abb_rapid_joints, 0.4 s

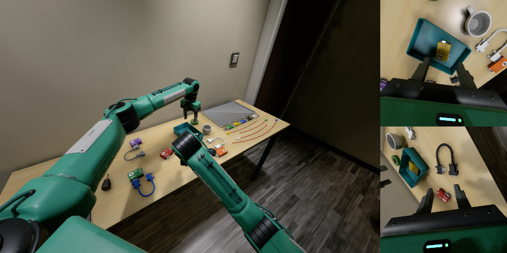R joints 43 -13 -56 103 7 -109 132, 518 183 138, 53 21 -82, -76 -31 -57, 45. L joints 86 25 -80 52 82 -95 14, 782 259 145, -1 0 -100, -21 -98 0, 59. Torso joints 593. Camera 138 31 598, 75 27 -60, 34 -94 0
T_ROB_R: MoveAbsJ [42.7,-13.2,-55.9,102.8,7.4,-108.6,131.8], vmax, fine, tool0;
T_ROB_R: g_MoveTo 44.9;
T_ROB_L: MoveAbsJ [86.0,25.3,-79.7,52.4,81.8,-94.8,14.1], vmax, fine, tool0;
T_ROB_L: g_MoveTo 59.1;
Set_torso [592.5];

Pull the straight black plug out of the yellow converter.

Stop;
